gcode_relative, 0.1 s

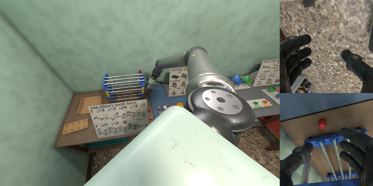R 531 -539 894, 19 21 -96, -74 67 1, 44, tips 0 -31 145, 23 30 147, 0 30 146, -23 30 147. L -193 315 524, -32 25 -91, 50 -77 -39, 50, tips 0 34 145, 23 -33 147, 0 -33 147, -23 -33 147. Base. Head -41 52. Camera 109 -52 1616, 46 -41 -79, -66 -75 0

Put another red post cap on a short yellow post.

T1 G91 G1 X0.3 Y0.2 Z-10.6 A0.1 B0.2 C0.5 S44.6
T2 G91 G1 X0.0 Y0.0 Z0.0 A0.0 B0.0 C0.0 S50.0
